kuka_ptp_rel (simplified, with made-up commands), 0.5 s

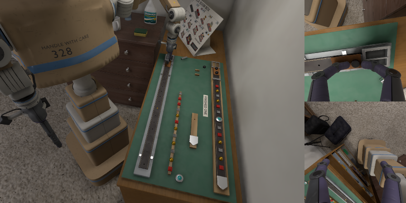R joints 129 35 -116 130 -68 21 3, 308 -236 214, 0 1 -100, -100 1 0, 126, tips 0 -74 146, 0 74 147. L joints 70 111 -101 119 -59 -8 37, 121 553 38, 0 0 -100, -53 85 0, 25, tips 0 21 130, 0 -20 131. Torso joints 515. Base. Camera 772 -194 757, -47 45 -76, 65 76 4

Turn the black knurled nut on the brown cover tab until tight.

R: PTP_REL {A1 -0.43, A2 -0.07, A3 -0.18, A4 0.01, A5 0.15, A6 -0.51, A7 0.02}
L: PTP_REL {A1 5.63, A2 0.13, A3 -3.90, A4 -0.54, A5 -2.15, A6 -0.98, A7 58.24}
L: GRIP(24.3)
SET_torso({t1 2.6})
